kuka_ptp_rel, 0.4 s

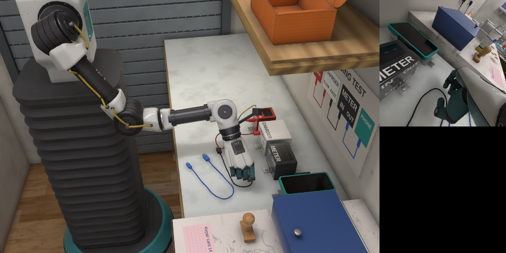R joints 25 6 72 -28 -83 78, 535 -372 33, 10 4 -99, 22 -98 -2, 13, tips 17 27 107, 17 67 108, 7 43 74, -10 40 66, -21 39 59. Torso joints 439. Base. Camera 318 -1173 907, 5 77 -63, 100 -9 -4

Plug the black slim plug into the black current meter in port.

PTP_REL {A1 -5.15, A2 -1.49, A3 14.08, A4 16.25, A5 5.61, A6 -37.43}
GRIP(13.5)
